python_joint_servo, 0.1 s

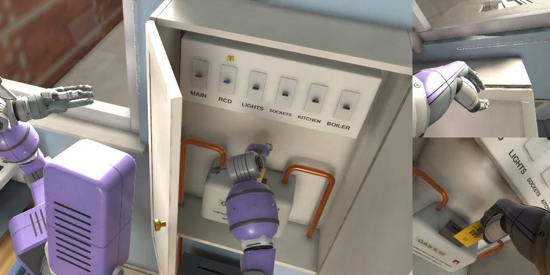R joints 124 0 -70 67 -121 65 -158, 621 170 199, 35 6 -94, 67 68 29, 0, tips 16 47 120, 21 58 124, 4 59 126, -15 123 115. L joints 36 69 95 122 102 -99 136, 215 415 431, 70 -62 37, -72 -58 39, 26, tips 15 -26 124, 20 -67 126, 4 -67 125, -13 -67 122. Torso joints 434. Camera 42 -436 1031, 41 63 -66, 87 -49 7
right.servo_j([2.167, -0.002, -1.229, 1.177, -2.104, 1.140, -2.753])
right.gripper.move(0.000)
right.move_thumb(0.016, 0.047, 0.120)
right.move_index(0.021, 0.058, 0.124)
right.move_middle(0.004, 0.059, 0.126)
right.move_ring(-0.015, 0.123, 0.115)
left.servo_j([0.631, 1.206, 1.651, 2.132, 1.782, -1.732, 2.369])
left.gripper.move(0.026)
left.move_thumb(0.015, -0.026, 0.124)
left.move_index(0.020, -0.067, 0.126)
left.move_middle(0.004, -0.067, 0.125)
left.move_ring(-0.013, -0.067, 0.122)
torso.move(0.434)

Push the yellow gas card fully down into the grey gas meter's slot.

right.servo_j([2.209, -0.128, -1.373, 0.977, -2.093, 0.990, -2.758])
right.move_thumb(0.017, 0.060, 0.114)
right.move_index(0.020, 0.049, 0.120)
right.move_middle(0.004, 0.055, 0.124)
left.servo_j([0.630, 1.198, 1.650, 2.139, 1.783, -1.733, 2.367])
left.move_thumb(0.015, -0.027, 0.124)
left.move_index(0.020, -0.067, 0.125)
left.move_ring(-0.013, -0.067, 0.121)
torso.move(0.436)
